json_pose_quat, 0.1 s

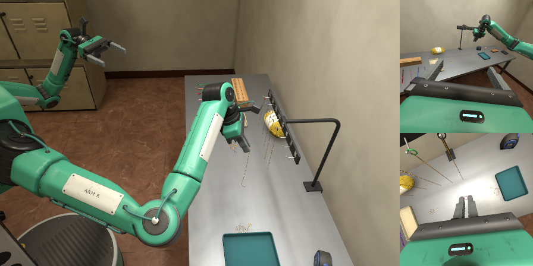R 589 -604 237, 26 -39 -88, -84 -54 -1, 9. L 543 8 355, 22 -96 -17, -97 -22 -1, 110. Camera 12 -923 865, 56 50 -66, 67 -74 0
{"right": {"position": [0.589, -0.604, 0.237], "rotation": [0.114, 0.851, -0.465, 0.214], "gripper": 0.009}, "left": {"position": [0.543, 0.008, 0.355], "rotation": [0.397, 0.597, -0.480, 0.506], "gripper": 0.110}}

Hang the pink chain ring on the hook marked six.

{"right": {"position": [0.582, -0.626, 0.278], "rotation": [0.129, 0.859, -0.417, 0.268], "gripper": 0.006}, "left": {"position": [0.542, 0.008, 0.355]}}
